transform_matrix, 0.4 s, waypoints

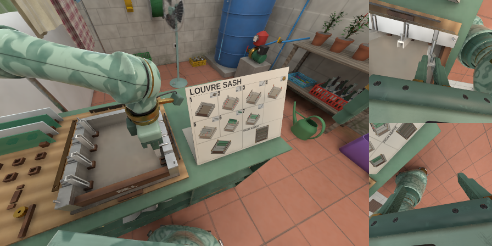R 401 -364 1058, -1 -1 -100, -1 -100 1, 110. L 382 114 922, 0 1 -100, -91 -42 0, 14. Base. Head 5 50. Camera 197 6 1246, 64 6 -77, 9 -100 0
right matrix: 1.000 -0.007 -0.007 0.401 -0.007 -1.000 -0.007 -0.364 -0.007 0.007 -1.000 1.058; gripper: 0.110
left matrix: 0.421 -0.907 0.000 0.382 -0.907 -0.421 0.010 0.114 -0.009 -0.005 -1.000 0.922; gripper: 0.014
base: 0.000 0.000 0.000
head: 0.094 0.871

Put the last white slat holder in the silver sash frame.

left matrix: 0.421 -0.907 0.000 0.380 -0.907 -0.421 0.001 0.110 -0.001 -0.001 -1.000 0.887; gripper: 0.000
base: 0.000 0.000 -0.001
